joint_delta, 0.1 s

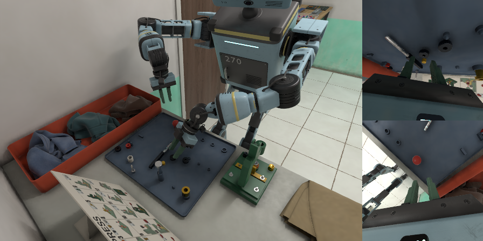R joints 127 45 -104 105 -81 76 0, 500 -196 160, 0 12 -99, 84 -53 -6, 23. L joints 109 10 -105 68 66 -43 43, 666 -21 50, 48 -30 -82, 50 86 -2, 40. Torso joints 412. Base. Camera 1079 383 701, -58 -50 -64, -62 78 -5

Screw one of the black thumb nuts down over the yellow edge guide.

L491492496487484503509500 B500500500
